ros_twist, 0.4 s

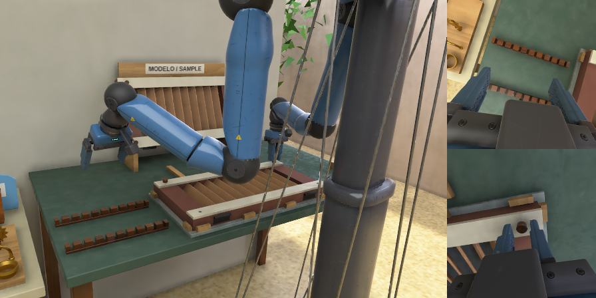R 471 -387 70, 0 0 -100, -13 -99 0, 28. L 420 391 216, 52 0 -85, 0 -100 0, 94. Base. Camera -503 769 558, 72 -63 -30, -65 -76 5

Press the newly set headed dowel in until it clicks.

right_twist: {linear: {x: -0.002, y: -0.001, z: -0.016}, angular: {x: 0.01, y: 0.00, z: 0.00}}
right_gripper: {position: 0.000}
left_twist: {linear: {x: 0.000, y: 0.000, z: 0.000}, angular: {x: 0.00, y: 0.00, z: 0.00}}
left_gripper: {position: 0.094}
cmd_vel: {linear: {x: 0.000, y: 0.000}, angular: {z: 0.000}}
